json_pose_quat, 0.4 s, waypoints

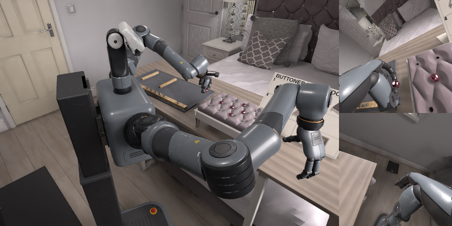R 514 -393 243, 2 45 -89, 0 -89 -45, 96, tips 17 -13 122, 29 102 125, 6 107 124, -18 107 121. L 526 206 181, -1 0 -100, -71 -71 0, 7, tips 17 -30 106, 25 -62 108, 6 -45 64, -13 -42 57. Base. Camera -56 -713 767, 31 77 -56, 92 -38 -2
{"right": {"position": [0.514, -0.393, 0.243], "rotation": [0.230, -0.973, 0.004, -0.007], "gripper": 0.096, "thumb": [0.017, -0.013, 0.122], "index": [0.029, 0.102, 0.125], "middle": [0.006, 0.107, 0.124], "ring": [-0.018, 0.107, 0.121]}, "left": {"position": [0.526, 0.206, 0.181], "rotation": [0.001, 0.924, -0.382, -0.003], "gripper": 0.007, "thumb": [0.017, -0.030, 0.106], "index": [0.025, -0.062, 0.108], "middle": [0.006, -0.045, 0.064], "ring": [-0.013, -0.042, 0.057]}, "base": [0.000, 0.000, 0.000]}

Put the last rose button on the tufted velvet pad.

{"right": {"index": [0.029, 0.105, 0.123]}, "left": {"position": [0.588, 0.078, 0.198], "rotation": [-0.002, 0.821, -0.571, 0.000], "gripper": 0.000, "thumb": [0.018, -0.036, 0.104], "index": [0.025, -0.055, 0.105]}}
